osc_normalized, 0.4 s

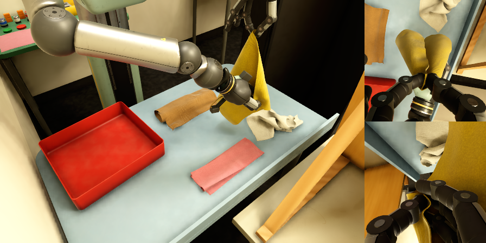R 634 163 199, 20 73 -66, -97 26 0, 0, tips 0 -6 146, 23 -2 145, 0 9 149, -23 -3 145. L 568 183 403, 7 0 -100, 98 17 7, 0, tips 0 8 146, 23 -77 145, 0 -6 148, -23 -78 145. Base. Camera 984 -375 714, -58 41 -70, 60 80 -2

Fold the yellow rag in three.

[-0.046, -0.269, 0.135, -0.204, 0.000, 0.080, 1.00, 0.000, 0.000, 0.000, 0.000, 0.000, 0.000, 0.000, 0.000, 0.000, 0.000, 0.000, 0.000, 0.019, 0.007, 0.037, -0.002, 0.003, -0.038, 1.00, 0.000, 0.000, 0.000, 0.000, 0.000, 0.000, 0.000, 0.000, 0.000, 0.000, 0.000, 0.000, 0.000, 0.000, 0.000]
